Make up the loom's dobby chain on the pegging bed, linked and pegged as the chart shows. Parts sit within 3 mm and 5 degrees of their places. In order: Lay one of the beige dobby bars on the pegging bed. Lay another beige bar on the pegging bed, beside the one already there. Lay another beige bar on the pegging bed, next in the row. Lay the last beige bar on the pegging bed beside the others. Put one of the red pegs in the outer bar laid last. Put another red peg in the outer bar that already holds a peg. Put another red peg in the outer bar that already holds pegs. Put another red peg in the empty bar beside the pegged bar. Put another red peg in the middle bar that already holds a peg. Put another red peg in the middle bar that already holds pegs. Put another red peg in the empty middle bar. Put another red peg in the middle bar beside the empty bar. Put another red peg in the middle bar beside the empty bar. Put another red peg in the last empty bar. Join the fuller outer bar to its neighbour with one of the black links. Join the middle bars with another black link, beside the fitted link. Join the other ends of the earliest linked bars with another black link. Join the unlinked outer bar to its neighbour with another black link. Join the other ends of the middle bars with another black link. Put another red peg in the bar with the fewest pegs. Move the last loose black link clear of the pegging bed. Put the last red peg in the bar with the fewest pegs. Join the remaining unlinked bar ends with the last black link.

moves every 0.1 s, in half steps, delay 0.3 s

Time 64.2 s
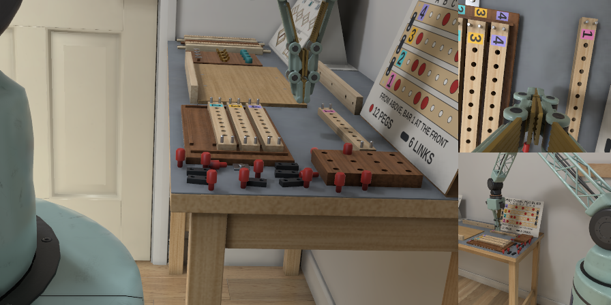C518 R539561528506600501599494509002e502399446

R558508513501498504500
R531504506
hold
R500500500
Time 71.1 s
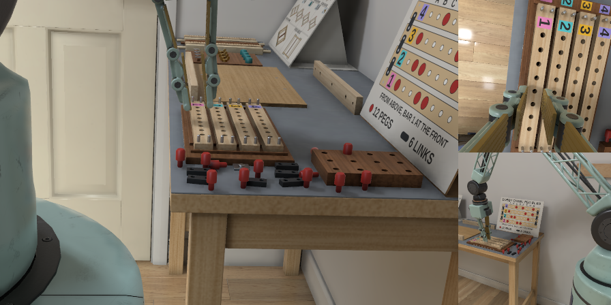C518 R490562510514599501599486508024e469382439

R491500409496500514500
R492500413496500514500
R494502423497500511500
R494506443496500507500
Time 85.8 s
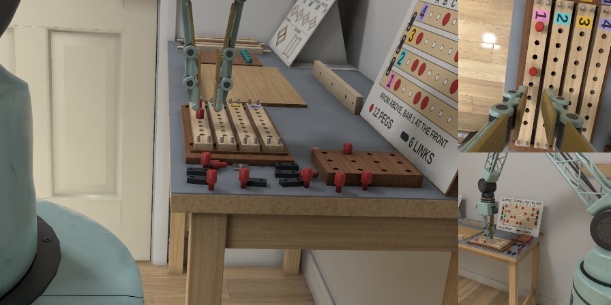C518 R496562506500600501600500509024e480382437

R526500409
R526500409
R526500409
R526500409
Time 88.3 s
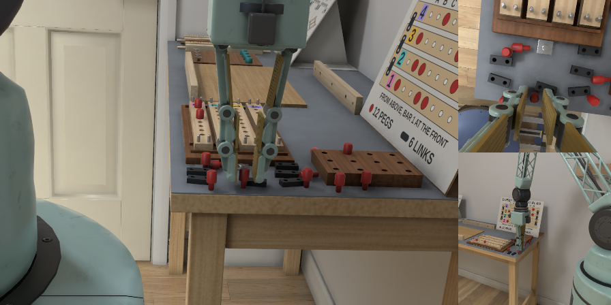C518 R510572458500600500600500509024e495375424

hold
hold
hold
hold
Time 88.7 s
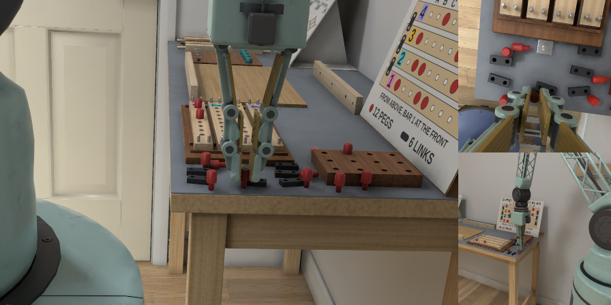C518 R510572458500600500600500509013e495375424

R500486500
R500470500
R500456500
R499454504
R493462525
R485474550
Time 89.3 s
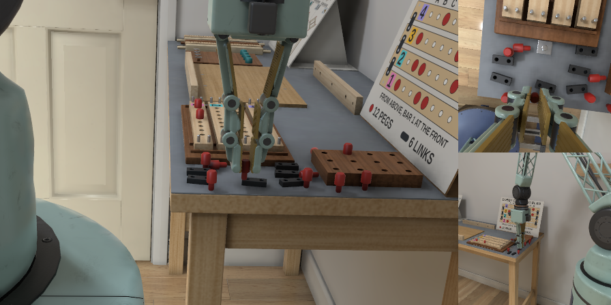C518 R510566458500600500600500509013e493371420

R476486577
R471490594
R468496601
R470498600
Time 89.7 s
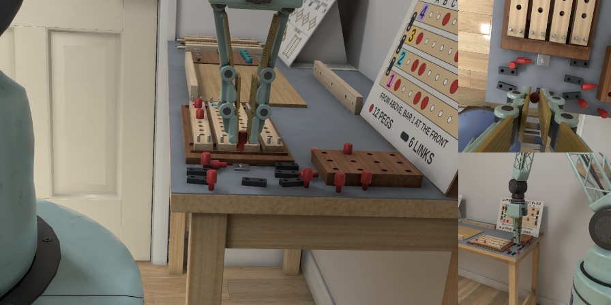C518 R507559468500600499600500508014e488369419

R470502600
R470502600
R470504598
R469504596
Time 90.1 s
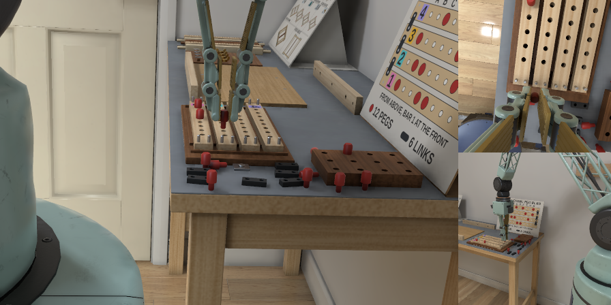C518 R500559490501600498600500509013e482376429

R474506582
R481508564
R491506534
hold
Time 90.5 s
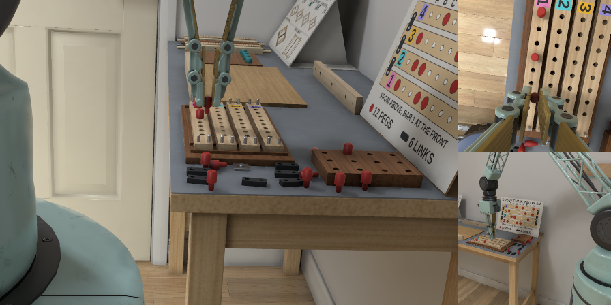C518 R494559510500600497600500509013e478384439

R499500498
hold
R500504500
R502516499
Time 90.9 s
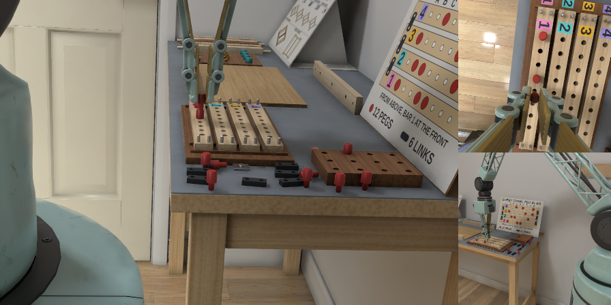C518 R493560515500600500600500509013e477385441

R502532499
R500530500
R500520500
R500514500
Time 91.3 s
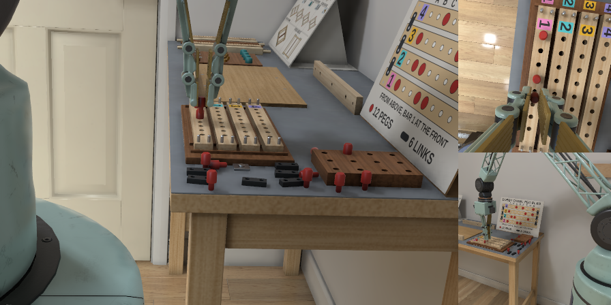C518 R493564514500600499600500509013e478387442

R500518500
R500512500
R500504500
hold
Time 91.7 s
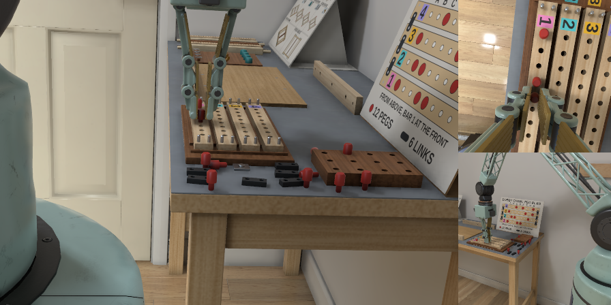C518 R493568514500600500600500509013e478389445

hold
R500500500500500500511
hold
hold
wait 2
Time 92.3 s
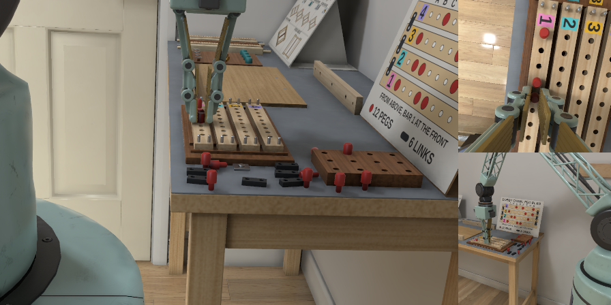C518 R493568515500600500600500509013e478390445

hold
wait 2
R500482500
R503466497
R521466488
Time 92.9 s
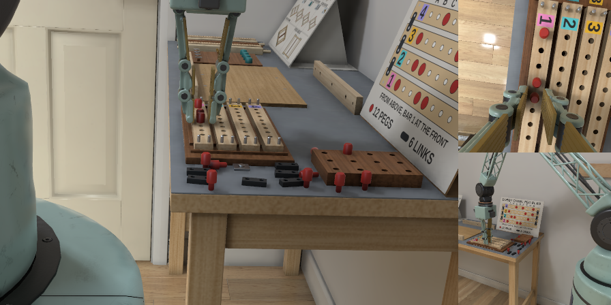C518 R493568515500600500600500509024e478390445

R544482481
R566490471
R577494463
R585498461
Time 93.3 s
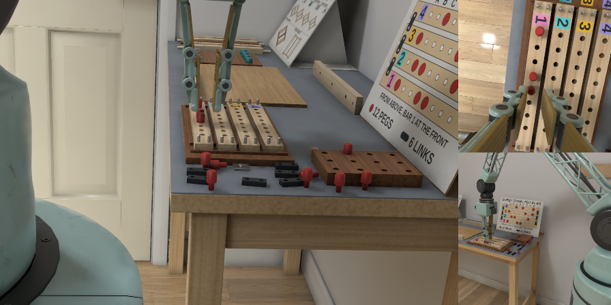C518 R497562512500600500600500509024e481385440

R585500461
R585498461
R584498459
R584500459
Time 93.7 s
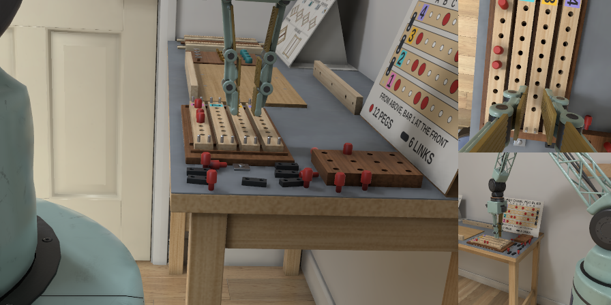C518 R515562504499600500600501509024e492384435

R585500461
R585500461
R583502462
R570504468
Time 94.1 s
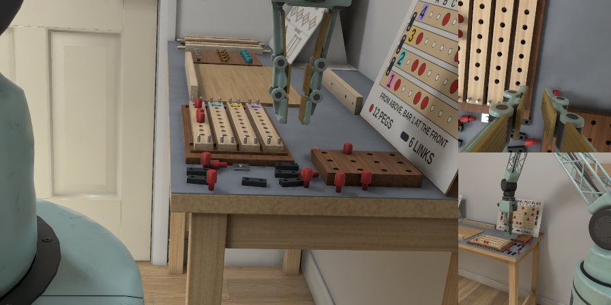C518 R534561495499600501600501509024e504383430

R553504474
R529504485
hold
hold
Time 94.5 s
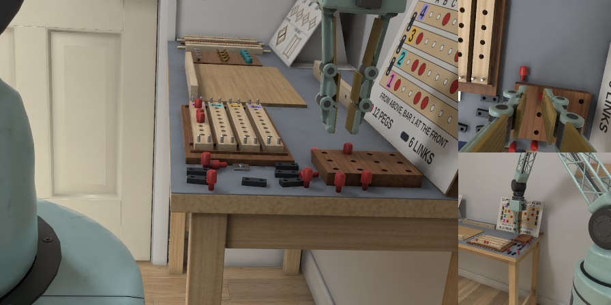C518 R549562488499600500600501509024e513384426

hold
R499516502
R497532505
R499534504
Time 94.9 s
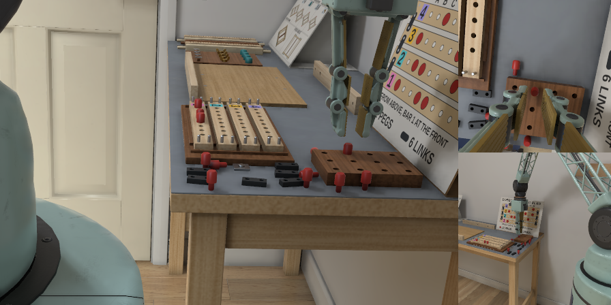C518 R551562487500600500600500509024e514384426

R501524502
R500514500
R500508500
hold
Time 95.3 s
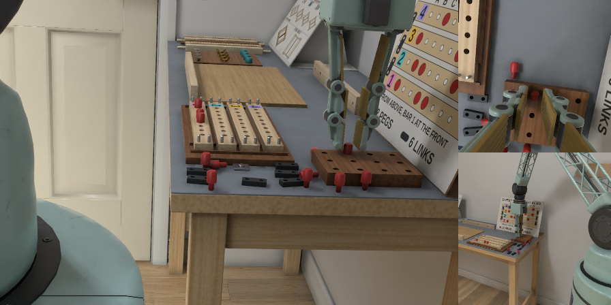C518 R550568488500600500600500509024e515388429

R500502500
hold
hold
R500500500500500500476
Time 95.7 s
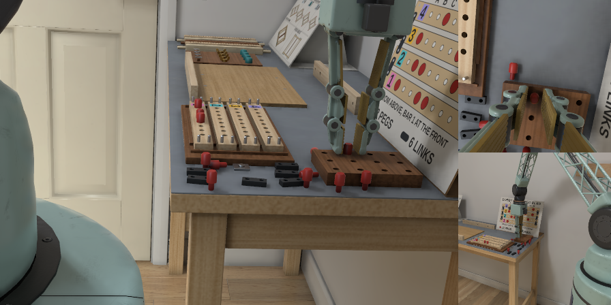C518 R550570488500600500600500509024e515389430

hold
hold
hold
hold
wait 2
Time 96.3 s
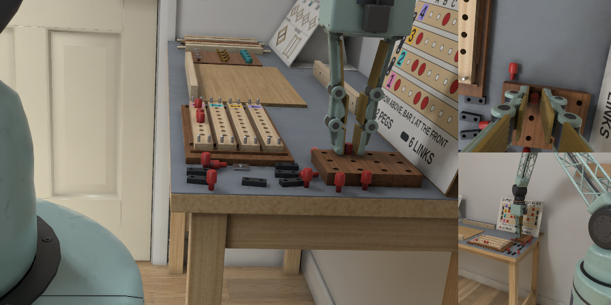C518 R550570488500600500600500509013e515389430

hold
R500470500
R496444501
R479446514
R462472536
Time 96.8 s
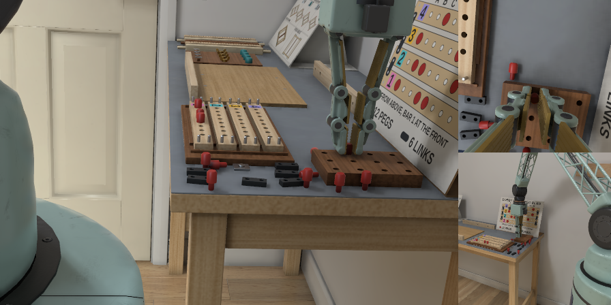C518 R550568488500600500600500509012e515387429

R445486553
R431488563
R426496567
R427500567
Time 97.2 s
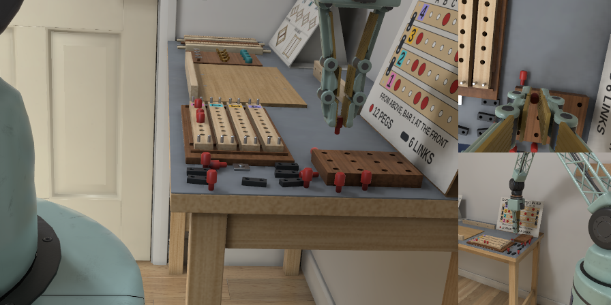C518 R543559495500600500600500508012e508384429

R427502566
R426502567
R426500567
R428500567
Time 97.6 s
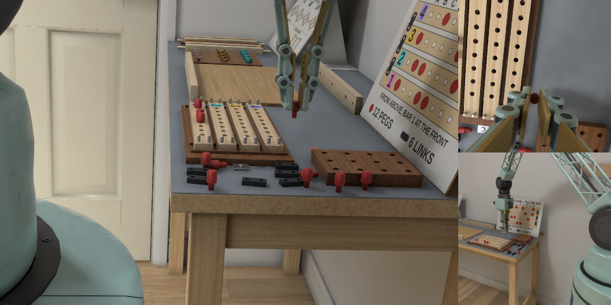C518 R527559510501600499600499509012e497387437

R428502567
R429506564
R439506555
R454508542
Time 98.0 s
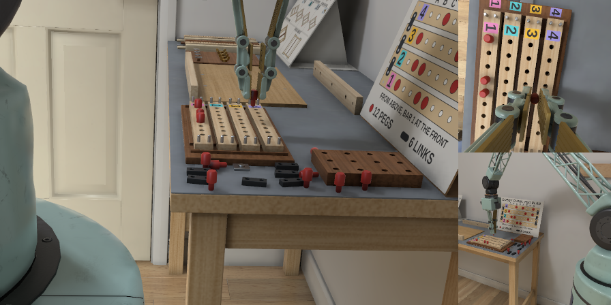C518 R510559524501600498600499509012e487392444

R476506524
hold
hold
hold
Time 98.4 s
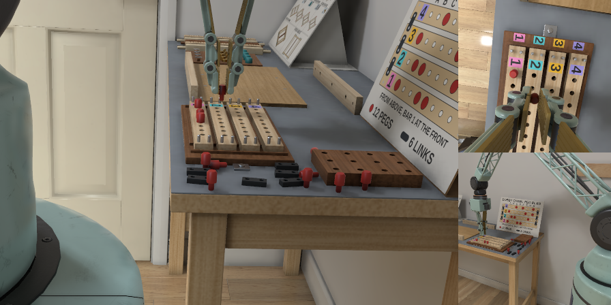C518 R500560534501600499600499509012e481396450

hold
hold
R498516501
R498532501
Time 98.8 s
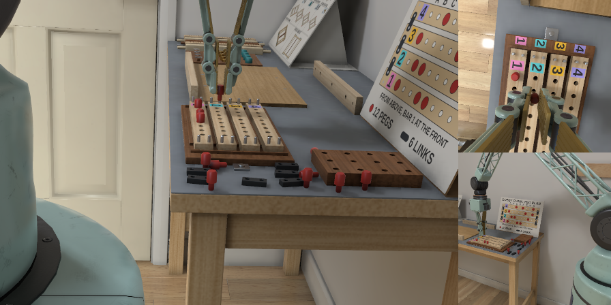C518 R500560534500600500600500509012e481395449

R500532500
R499520498
R500516500
R500518500
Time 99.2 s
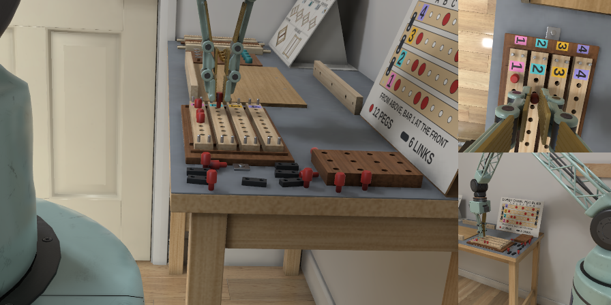C518 R500565534500600499600500509012e482398451

R500512500
hold
hold
hold
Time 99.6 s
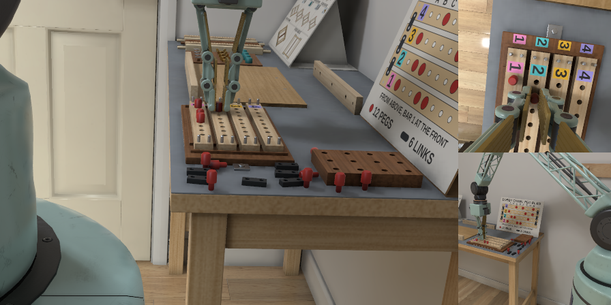C518 R500568534500600500600500509012e482400453

R500500500500500500511
hold
hold
hold
hold
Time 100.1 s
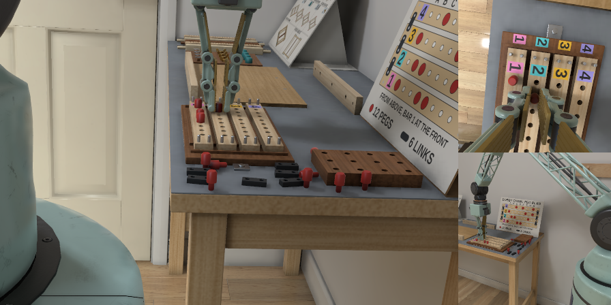C518 R500568534500600500600500509018e482400453

hold
R500482500
R503466495
R510466476
R520482455
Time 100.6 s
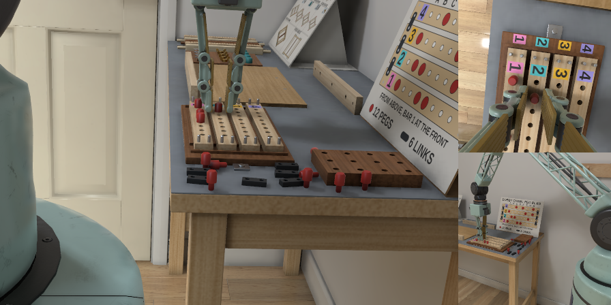C518 R500567534500600500600500509024e482399452

R530490431
R538492416
R541496409
R539498410
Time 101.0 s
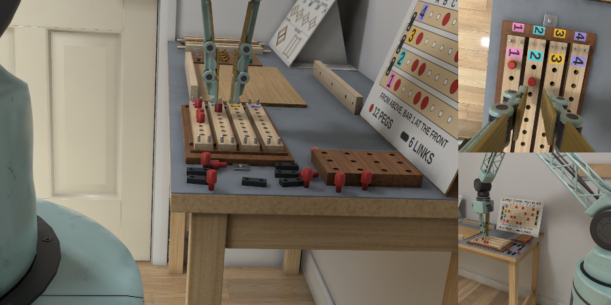C518 R504562524500600501600500509024e484392445

R541498409
R541500411
R541500411
R541500409
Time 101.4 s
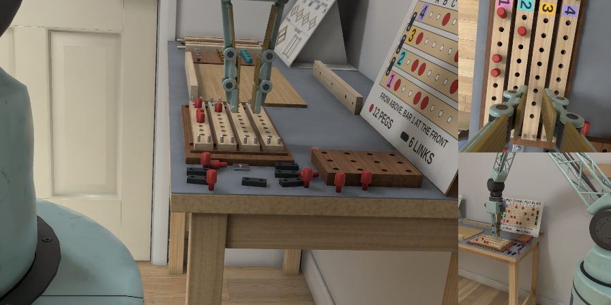C518 R513561504500600502600500509024e490383435

R539500410
R539500412
R541500411
R539502412
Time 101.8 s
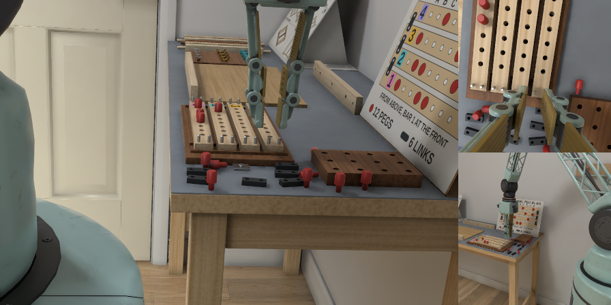C518 R522561485500600502600500509024e497377426

R533504426
R526504445
R514502469
hold
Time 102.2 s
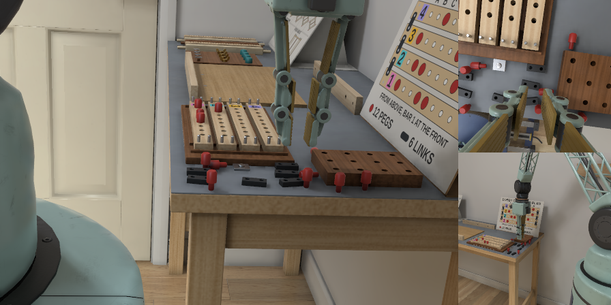C518 R530562466499600502600500509024e504373417

hold
hold
hold
hold
